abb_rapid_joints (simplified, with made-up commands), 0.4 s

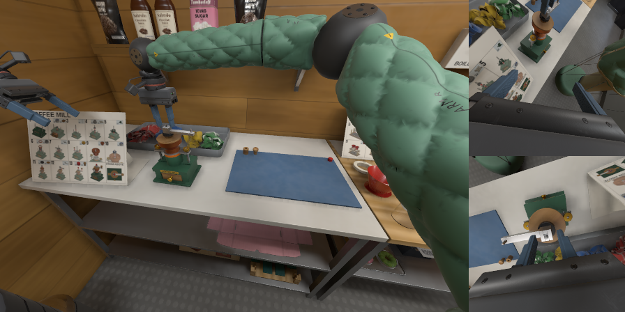R joints 116 -10 -96 78 -62 86 83, 616 392 253, 0 -1 -100, -5 100 -1, 40. L joints 91 105 -67 109 138 -92 -47, 471 635 311, 19 -67 -72, -89 -42 16, 110. Torso joints 481. Camera 144 28 487, 80 17 -58, 22 -98 1
T_ROB_R: MoveAbsJ [116.4,-10.2,-95.9,78.5,-62.5,85.6,83.4], v10, fine, tool0;
T_ROB_R: g_MoveTo 40.0;
T_ROB_L: MoveAbsJ [90.9,104.9,-67.0,109.1,137.7,-92.4,-46.7], v10, fine, tool0;
T_ROB_L: g_MoveTo 110.0;
Set_torso [480.8];

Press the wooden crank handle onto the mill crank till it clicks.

T_ROB_R: MoveAbsJ [117.2,-6.6,-93.3,83.8,-61.9,87.0,78.1], v150, fine, tool0;
T_ROB_L: MoveAbsJ [90.9,104.9,-66.9,109.1,137.7,-92.4,-46.7], v10, fine, tool0;
